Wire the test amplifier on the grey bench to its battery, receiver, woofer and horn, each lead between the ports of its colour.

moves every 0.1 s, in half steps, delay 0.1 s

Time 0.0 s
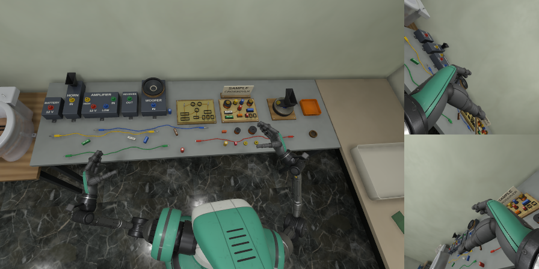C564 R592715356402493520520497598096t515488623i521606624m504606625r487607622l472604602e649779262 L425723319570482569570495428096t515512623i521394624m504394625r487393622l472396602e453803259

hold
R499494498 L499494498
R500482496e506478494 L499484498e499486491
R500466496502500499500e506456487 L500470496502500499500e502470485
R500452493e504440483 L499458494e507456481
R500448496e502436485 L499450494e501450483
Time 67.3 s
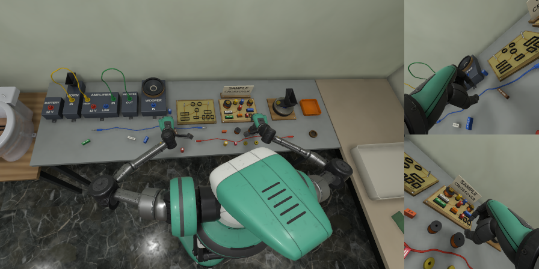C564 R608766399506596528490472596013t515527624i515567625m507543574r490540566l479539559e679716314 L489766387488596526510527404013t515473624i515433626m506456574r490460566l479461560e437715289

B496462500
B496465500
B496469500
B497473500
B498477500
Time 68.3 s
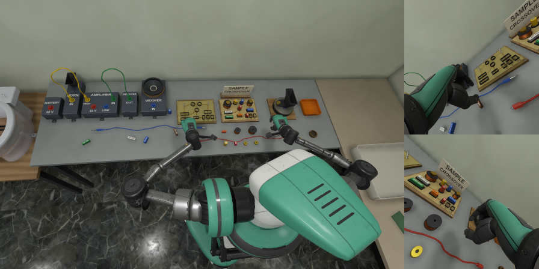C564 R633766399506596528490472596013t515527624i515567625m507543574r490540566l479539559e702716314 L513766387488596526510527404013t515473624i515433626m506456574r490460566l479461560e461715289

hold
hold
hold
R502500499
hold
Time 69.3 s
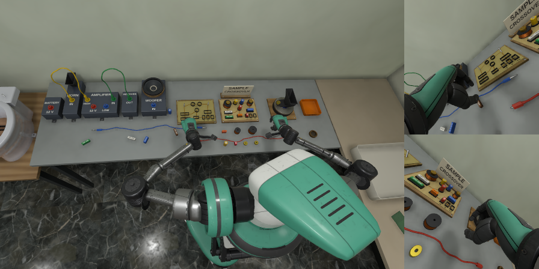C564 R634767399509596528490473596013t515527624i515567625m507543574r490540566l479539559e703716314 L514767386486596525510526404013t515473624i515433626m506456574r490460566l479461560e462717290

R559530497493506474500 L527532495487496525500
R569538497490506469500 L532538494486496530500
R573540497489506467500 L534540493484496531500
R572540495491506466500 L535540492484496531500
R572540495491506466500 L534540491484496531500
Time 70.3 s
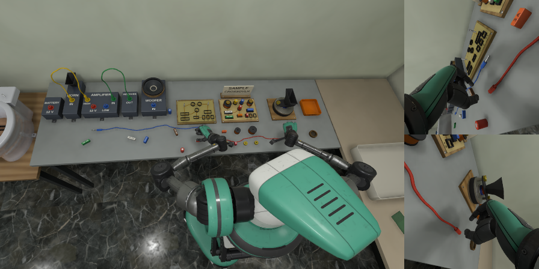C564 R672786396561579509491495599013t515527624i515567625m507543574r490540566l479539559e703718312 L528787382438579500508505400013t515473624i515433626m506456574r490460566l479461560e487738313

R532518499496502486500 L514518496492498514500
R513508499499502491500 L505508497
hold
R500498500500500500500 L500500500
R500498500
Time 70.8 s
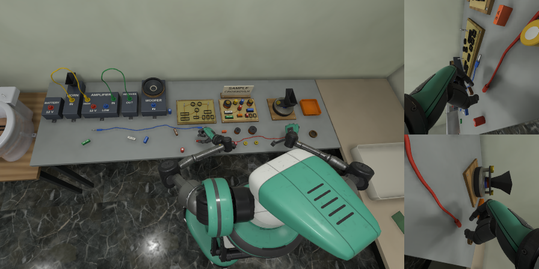C564 R676789396567574507492497600013t515527624i515567625m507543574r490540566l479539559e702719313 L530789381433574496508503400013t515473624i515433626m506456574r490460566l479461560e491740315

hold
hold
hold
R500510500 L499510498e499496503
R503520501 L499520498500502500500
R504528502500502500500 L500528500
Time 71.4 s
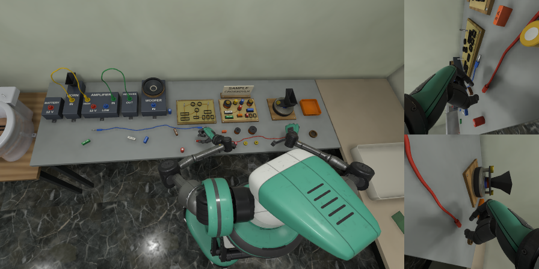C564 R676789396567574507492497600013t515527624i515567625m507543574r490540566l479539559e702719313 L530789381434575496508503400013t515473624i515433626m506456574r490460566l479461560e491739315

R504528502e492508510 L500530500500502500500
R500528500 L500528500
R500522500 L500522500
R499520498 L500520500
R500516500 L500516500
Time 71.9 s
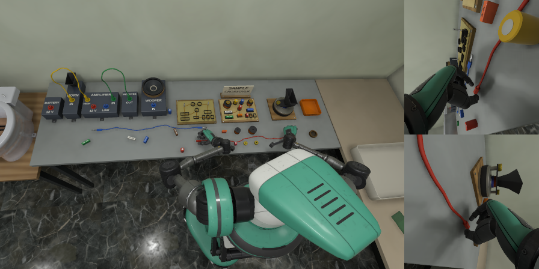C564 R677796396567574506493498600013t515527624i515567625m507543574r490540566l479539559e700722314 L530796381433574497507502400013t515473624i515433626m506456574r490460566l479461560e492741315

R500510500t501500501 L500510500
Rt502500501
Lt503501500
Rt503499500 Lt504501500
Rt504497500i500502500 Lt505503500i501499499
R499504498i500503500 L502502499i501499500
R495498496t505497501 L502496499
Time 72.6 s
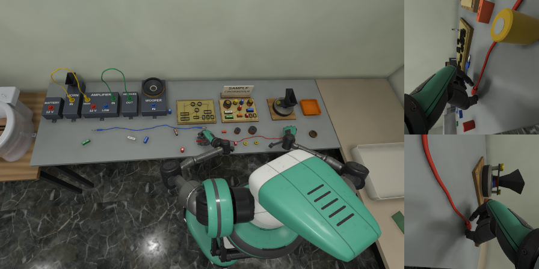C564 R677797397567574507493497600013t513527624i515566625m507543574r490540566l479539559e700722314 L530798381433574498507503400014t513473624i515433625m506456574r490460566l479461560e492741314

Rt505497501i500503501 L502496499t505503501i500499500
Rt503501501i500499501 Lt503499501i500502500
Rt501505500i500495500 L502502499t500496500i499505500
R499502498t501506500i500493500 Lt500495500i500504500
Rt501506500i501493500 Lt500495500i500505500
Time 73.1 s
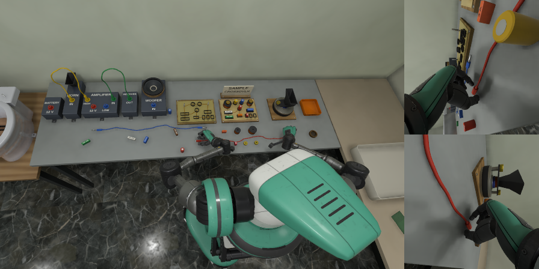C564 R676797396567574506493497600014t514526625i515568626m507543574r490540566l479539559e700722314 L530797381433575497507502400014t515474624i515433625m506456574r490460566l479461560e492741315

Rt501505500i501494500 Lt501495500i500505500
Rt501505500i501492500 Lt501496500i500505500
Rt501506499i501492499 Lt501495500i500505500
Rt501505500i501491499 Lt501495500i501506500
R502502499t501503499i501493498 Lt501495500i501506500
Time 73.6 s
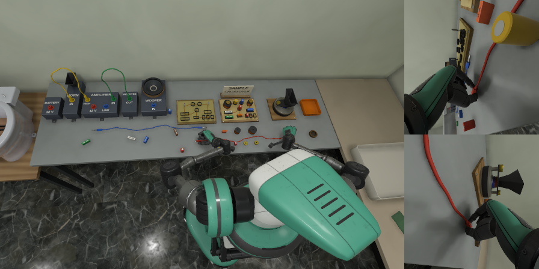C564 R676797396567574507493497600002t514534625i515559627m507543574r490540566l479539559e700722314 L530797381433575497507503400004t514467625i516441626m506456574r490460566l479461560e492741314

Rt501509497i502487496m500500499r500500499l500500499 Lt501497499i501504499
Rt502516494i503482493m500500497r500500497l500500497 L499500498t502490497i502510496m500500498r500500498l500500498
Rt502518493i503481492l501500497 Lt503484494i503516493m500500497r500500497
Rt503518494i504480492m500500497r500500497 Lt502485495i502515494m500500497l501500497
Rm500500497r500500497l501501498 Lt501491497i501509497m500500497r500500497
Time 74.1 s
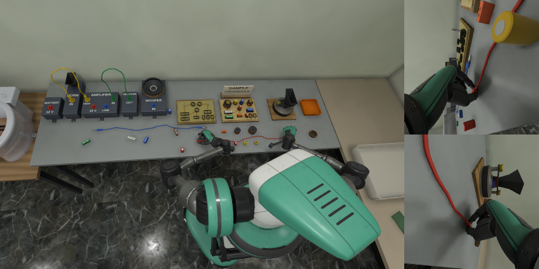C564 R676797396567574507493497600000t514535624i516557626m507544571r490540563l479539557e700722314 L530797381433575497507503400001t515465624i516443626m506456572r490460564l479461558e492741314

Rm500500497l500500498 Lt501490497i501510496m500500497r500500497l501499497
Rm500500497r500500497l500500498 Lt501493498i501507498m500500497
Rt504517494m500500497l500500498 Lm500500497r500500497l500500498
Rt505517494m500500497r500501497l500501498 Lm500500497l500500498
Lm500500497r500499498l500500498
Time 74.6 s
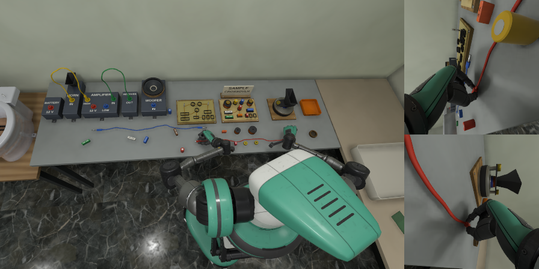C564 R677796397567574507493496600000t513536624i522555626m507544566r491540559l479540554e700722314 L530797381433575497507503400001t514466624i516443626m506456567r490460560l479461554e492741314

Rt507517494m500500497l500501498
Rm500501498r499501499 Lm500500498r500499499l500499499
Rt504511497i497487495m500500499r500501499
R497510495t500502499i499498499m500500501r500500501l500500501 Lr499499499l500499499
R497508495t499500500i501501500m500499502
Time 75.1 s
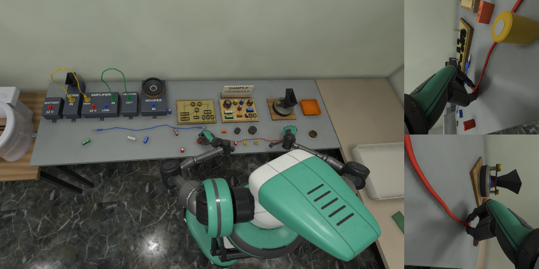C564 R676796396567574507493496600000t514535624i521556626m507544563r490541557l478541551e700722314 L530797381433575497507503400001t514466624i516443626m506456564r490459558l479459552e492741314

Rt500499500i502501500r500499501
Rt500499500i501502500m500500501 Lr500499499
Rt500498500i502503500
Rt501493500i500510500m500500504r500500502l500500502
Rt501493500i497513500m500500506r500500504
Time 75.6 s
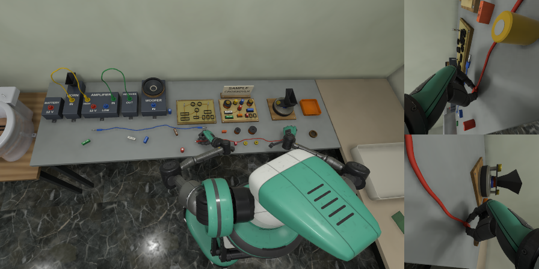C564 R676796396567574507493497600003t513532624i522557626m507544565r490540558l478541553e700722314 L530797381433575497507503400001t514466624i516443626m506456564r490458557l478459552e492741314

Rt501496500i494514500m500500506l501498503
Rt501499500i492512500m500500505l501498503
R501498502r500500502l500500503
R500486500i498498500l500500503 Lt501492498i501508497l500499500
R500478500i501495500r500500502 Lt502490497i502510496m500499499
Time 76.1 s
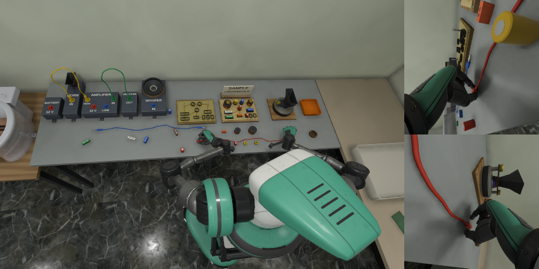C564 R676797396567574507493497600016t515527624i514572625m507543573r491540562l479539557e700722314 L530797381433574497507503400002t514466624i516443626m506456564r490458557l478459552e492741314

R500476500i501494500r500500502 Lt501492498i501507498r500499499l500499499
R500478500l500500501 Lm500500499
Rr499500502
Ll501501500
Rr500500501
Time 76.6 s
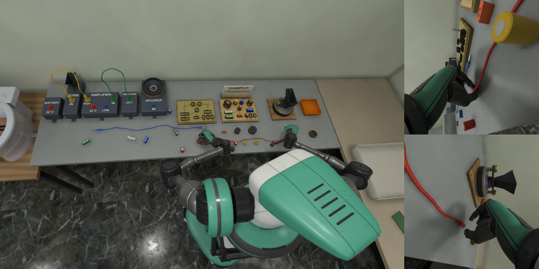C564 R676792396567574507493497600013t515527624i515566625m507543574r490540566l478539559e701720313 L530797381433575497507503400002t514466624i516443626m506455563r490457556l478458551e492741314

hold
R500500500500498500500
R499504498502494499500
R500510496503488501500
R501516494503482501500
R501518494503482501500 Li502508497r500500501
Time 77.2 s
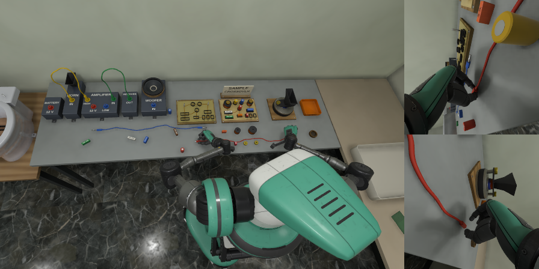C564 R676794396566574513485496599012t515527624i515566625m507543574r490540566l478539559e702719312 L530797381433575497507503400002t514466624i516443626m506455563r490457556l478459551e492741314

R500520496503488501500 Li501507497
R500516500t500504500i500497500
R501510502500498500500t500505500i500496500 Lt502492498
R500506500t500505500i500496500
Rt501505500i501496500
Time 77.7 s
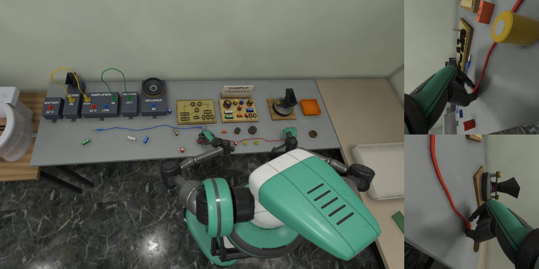C564 R676797395565574517480495598008t514531624i515564625m507543574r490540566l478539559e703719311 L530797381433575497507503400002t514466624i516443625m506455563r490457557l478459551e492741314

Rt501505500i500496500
Rt501505500i500496500
Rt501505500i500496500
R500500500t502503499i500498499
Rt503509497i502492497m499500499r500500499l501500499
Rt503515495i502486495m500500497r500500497l501500497
Rt502510497i501491497
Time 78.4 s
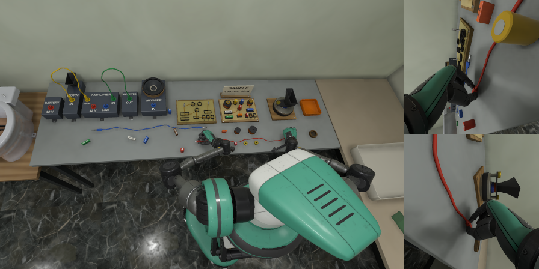C564 R676797395565574517480495598000t514536624i516559625m506543573r490540565l479539559e703719311 L530797381433575497507503400002t514466624i516443625m506455563r490457557l478459551e492741314

Rt502510497i501491497m500500497r500500497
Rt502509497m500500497r500500497l500500498
Rt502507498i501494498m500500497l500500498
Rm500500497r500500497l500500498
R500494500499500498500m500500497r500500497l500501498
R498482501500500493500m500500497l500501498 L501496502499500503500
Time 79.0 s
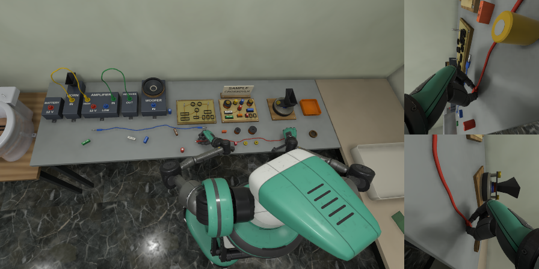C564 R676797395565574517480495598000t514536624i516559625m507544567r491540559l479540554e703719311 L530797381433575497507503400002t514466624i516443625m506455563r490457557l478459551e492741314

R497462502501500486500 L501490502497500507500
R492432502503500475500t501507498m500501498r499501499l500501498 L501482502497500507500
R486406504506500468500 L499478503496498505500
R482394504511498465500i501493498r500501499 L499478506
R480392505517496466500t501510497i502491497m500500499r500501499e498488515 L500480507
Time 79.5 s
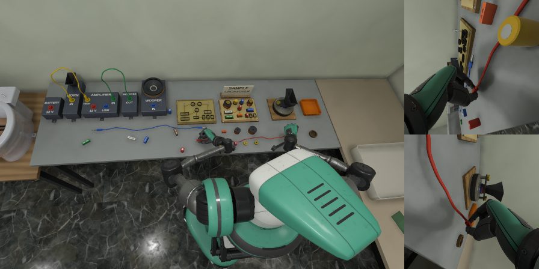C564 R674781396577560519479496598001t515536624i516559625m507545564r490541558l478541552e703718312 L530794382430572495507500400002t515466624i516443625m506455563r490457557l478459551e493741316

R478390506519496467500t501511496i502490496 L500480507499500498500
R476390507521496469500t501513496i502488496r500501499 L501482506500498496500
R475390506519494470500t501514495i502487495r500501499 L501482506501498494500
R474392507520494471500t501516494i502485494m500501499 L504484507502498492500
R471392506521492473500r500501499 L507484507501498490500
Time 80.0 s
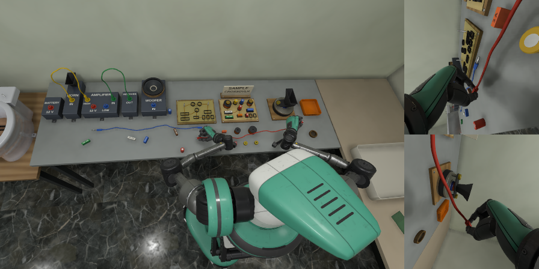C564 R668749398590530532471486595000t514537624i516558625m507545563r490542556l478541551e702716316 L531789384433574495509500400002t515466624i516443625m506455563r490457557l478459551e493740317

R469394507519492474500 L510486508501498486500
R469392507519490477500t502515495 L512486509503498482500
R466392507520488478500t502513495i502486495e498482513 L514488508504498479500e493494500
R466394507520486478500t501508497i501491497l500501499e498478513 L515488509502498477500t500492497
R465394508518486480500t501506498i501494498 L518486510503498475500
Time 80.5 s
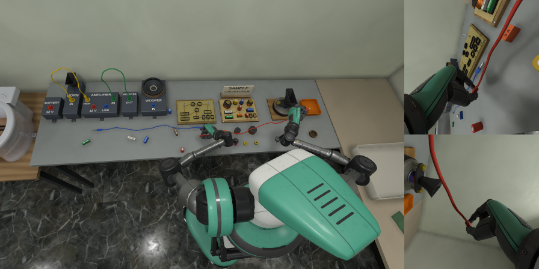C564 R661723400590507543460478589000t514537624i516558625m507545563r490543556l478541551e701713318 L534786385444583495510500401002t515466624i516443625m506455563r490457557l478459551e492739317

R465394508519486481500 L521488511503496475500
R462394507519486481500t501507498i501493498m500499501l500500501 L522490510505496474500
R459396506517486482500t501509497i501491497 L525490510504498472500
R459396506517486482500t501508498i501493498 L527490509504498469500
R457396506517484485500t502509497i502491497m500500499l501500500e493478519 L530490510505496466500
